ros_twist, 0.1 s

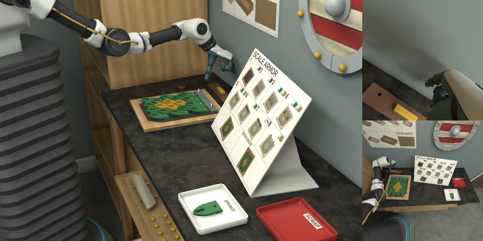R 632 -425 76, -3 2 -100, 88 -48 -3, 71, tips 15 -12 123, 15 106 124, 6 43 75, -10 40 66, -22 39 59. Base. Camera -688 -1567 748, 62 65 -44, 71 -71 -4

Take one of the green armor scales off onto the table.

twist: {linear: {x: -0.056, y: -0.005, z: -0.001}, angular: {x: 0.04, y: -0.02, z: 0.48}}
gripper: {position: 0.058}
thumb: {thumb_x: 0.005, thumb_y: 0.056, thumb_z: 0.005}
index: {index_x: 0.000, index_y: -0.090, index_z: -0.010}
middle: {middle_x: 0.000, middle_y: 0.000, middle_z: 0.000}
ring: {ring_x: 0.000, ring_y: 0.000, ring_z: 0.000}
little: {little_x: 0.000, little_y: 0.000, little_z: 0.000}
cmd_vel: {linear: {x: 0.000, y: 0.000}, angular: {z: 0.00}}
